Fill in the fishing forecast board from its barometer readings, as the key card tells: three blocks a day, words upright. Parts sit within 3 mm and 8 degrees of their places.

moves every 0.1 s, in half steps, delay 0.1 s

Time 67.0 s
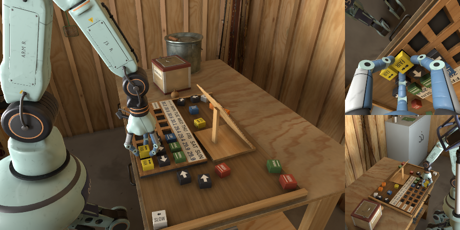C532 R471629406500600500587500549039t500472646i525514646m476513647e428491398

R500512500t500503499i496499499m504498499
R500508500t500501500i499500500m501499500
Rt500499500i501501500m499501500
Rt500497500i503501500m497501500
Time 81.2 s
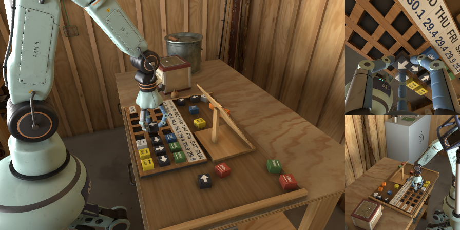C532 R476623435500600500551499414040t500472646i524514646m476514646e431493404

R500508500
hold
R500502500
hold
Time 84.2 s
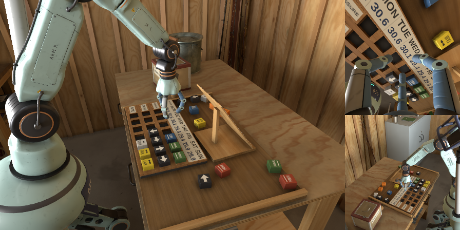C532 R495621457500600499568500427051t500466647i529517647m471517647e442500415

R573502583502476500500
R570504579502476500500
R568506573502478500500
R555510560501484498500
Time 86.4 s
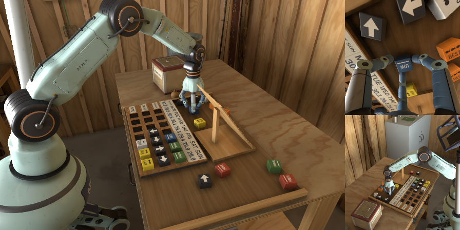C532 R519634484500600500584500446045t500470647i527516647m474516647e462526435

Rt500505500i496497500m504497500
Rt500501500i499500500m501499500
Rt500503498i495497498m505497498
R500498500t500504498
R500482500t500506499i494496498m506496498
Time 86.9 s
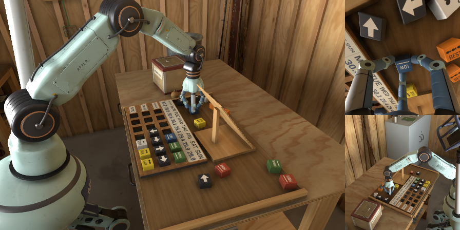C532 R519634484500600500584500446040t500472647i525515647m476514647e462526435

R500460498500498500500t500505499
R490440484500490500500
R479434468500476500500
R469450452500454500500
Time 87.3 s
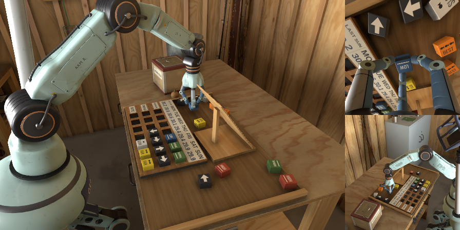C532 R518626483500600500586500449039t500473647i524514647m476514647e460522433

R462474441500436500500
R459490438498428500500
R459498436498426500500
R457500437500426502500
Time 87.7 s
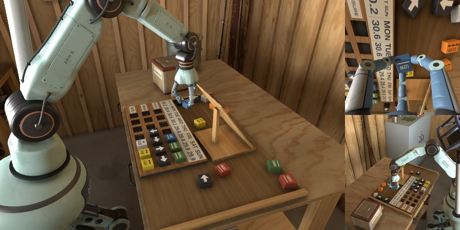C532 R510619471501600500599499490039t500473647i524514647m476514647e452510424

R457500437500426502500
R458500434498424500500
R459500436498424500500
R459502438498428500500
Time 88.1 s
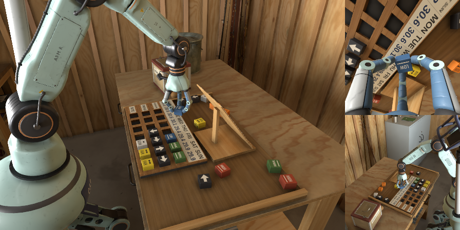C532 R501619457500600500589500545039t500473647i524514647m476514647e446502416

R460504440500432500500
R464508447500444500500
R470512456498460500500
R482516470498480500500
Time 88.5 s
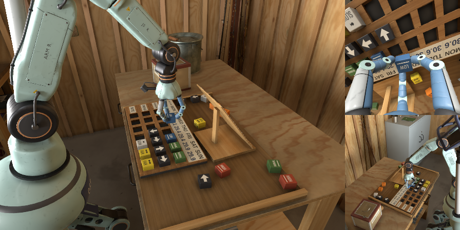C532 R492620444500600501557499582039t500473647i524514647m476514647e439497409

R490520484500492500500
R494518493
R500514498498500500500
R500508500
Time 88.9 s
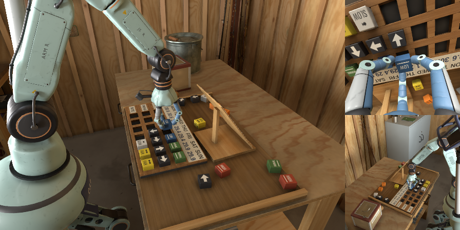C532 R489624440500600500549499587039t500473647i524514647m476514647e439497408

R500504500
hold
hold
hold
R500506500
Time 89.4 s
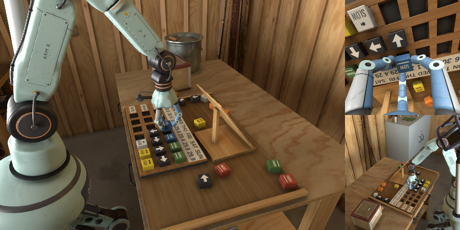C532 R489625439500600500549500587039t500473647i524514647m476514647e440497409

R502510500
R502514500
R502514500
R500516500
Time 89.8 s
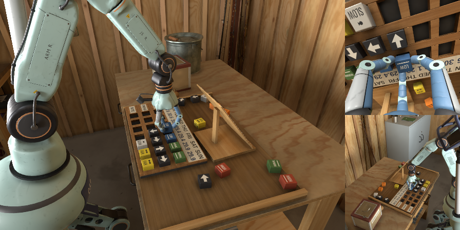C532 R489627439500600500549500587039t500473647i524514647m476514647e441498410

R500516500
R500514500
R500512500t500504499i496497499m504498499
Rt500501500i499499500m501499500
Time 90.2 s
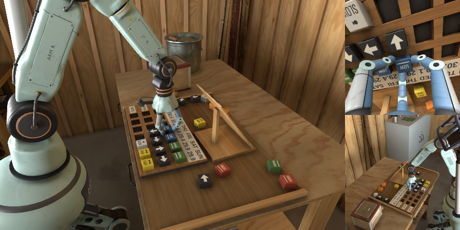C532 R489630439500600500549500587039t500473647i524514647m476514647e443500411

R500504500t500499500i501501500m499500500
Rt500497500i503502500m497501500
Rt500496500i504502500m496502500
hold
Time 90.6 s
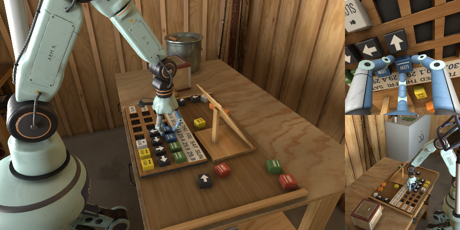C532 R489631439500600500549500587043t500471647i526516647m475515647e444500411

Ri501500500
R500496500
R500480500
R501462506
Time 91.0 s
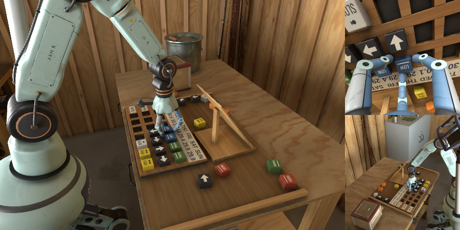C532 R489631439500600500549500587048t500468647i528516647m472516647e444500411

R510452524502502500500t500500499
R521456542500506500500t500498499i501501499m499501499
R524472545500508500500i501501500
R525490541500508500500t500498500
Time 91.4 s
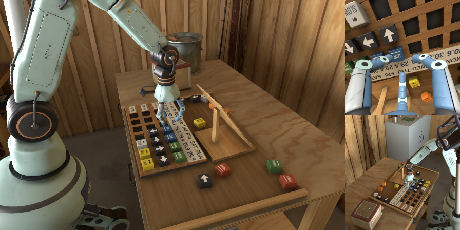C532 R492621445500600500552500586049t500467646i528516647m472517647e440498410

R539498546500512500500m499500500
R559500553500516500500
R578502554502518500500
R593502550502522500500
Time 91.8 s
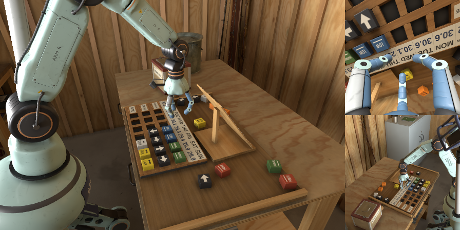C532 R503621456500600499560500580051t500466646i529517647m471517646e446502416

R602500542502522500500
R603500538500522500500
R602500536500522500500
R603502538501522498500
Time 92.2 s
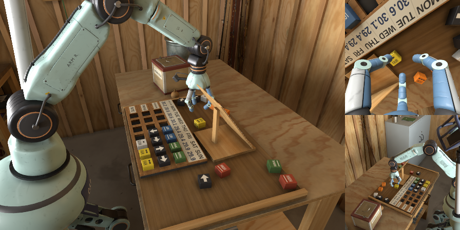C532 R524621465499600499572501569051t500466646i529517647m471517646e459515423

R600502536501522498500
R595504533501520498500
R579510527501514498500
R561516522501508498500
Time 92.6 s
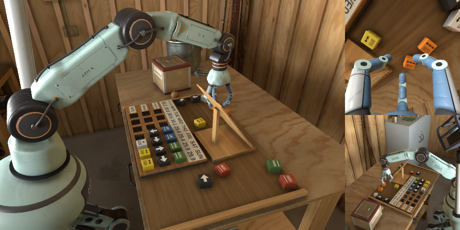C532 R545622472499600500582501557051t500466646i529517647m471517646e472534430

R539522515
R521524509
R509516504
R502506501
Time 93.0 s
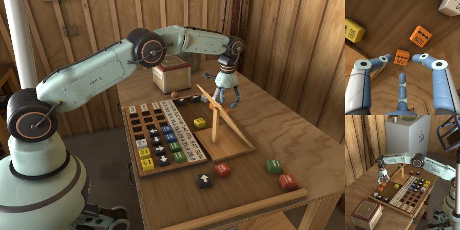C532 R553626475500600500584500555051t500466646i529517647m471517646e478549433

hold
hold
R500506500500502500500
R500512500
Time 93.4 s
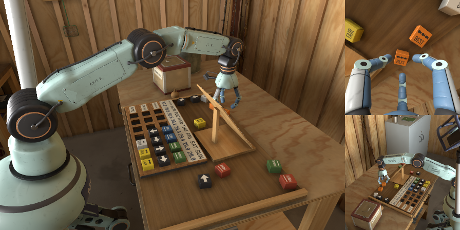C532 R553627475500600500584500555051t500466646i529517647m471517646e478549433

R502520501
R502524501
R500526500
R498524499t500505500i495497500m504498500
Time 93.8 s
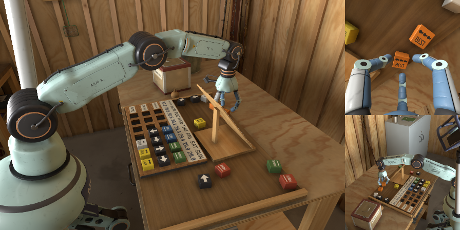C532 R553631475500600500584500554051t500466646i529517647m471517646e478552433

R500518500
Rm504498500
R500504500t500505500i495497500m504498500
Rt500505500i495497500m504498500
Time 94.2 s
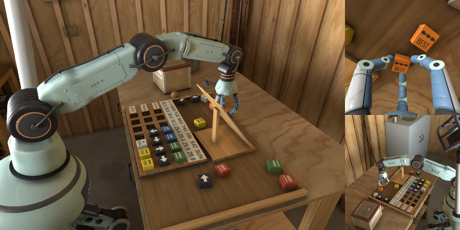C532 R553634475500600500584500554042t500471647i525515647m475515646e479553433

R500500500t500499500i499499499m501499500
Rt500502499i495497498m504498499
R500498500t500503498i494496497m505497498
R500482500t500505499
R498462499
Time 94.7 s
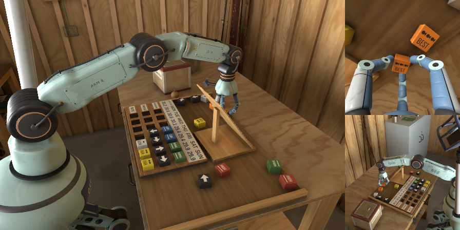C532 R553634475500600500584500554040t500472646i524514647m475514647e479553433

R484440496500504500500
R467428492500512500500
R438442485500530500500
R412468479498550500500
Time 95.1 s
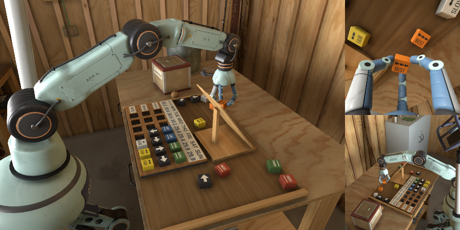C532 R548621474501600501588499548039t500472647i524514647m475514646e475542432

R399486476499562502500
R398498474500568502500
R398502474500572502500
R396500473499572502500
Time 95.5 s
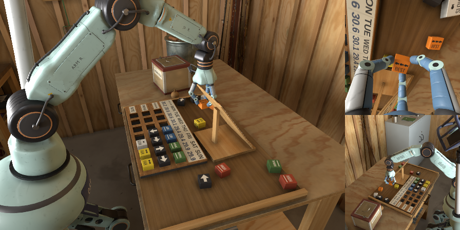C532 R526619469501600501600499503039t500472647i524514647m475514646e462520426

R396500473499572502500
R398500472500570502500
R402500465500570502500
R407500458499570502500
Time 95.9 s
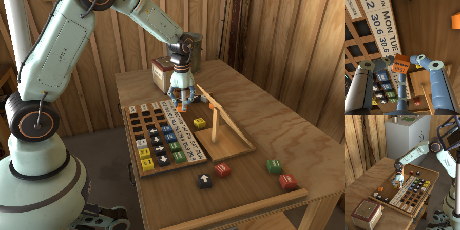C532 R504618463501600501588499452039t500472647i524514647m475514646e449506420

R410500449499572502500
R415500441500572502500
R420500436500570502500
R423500431499570502500
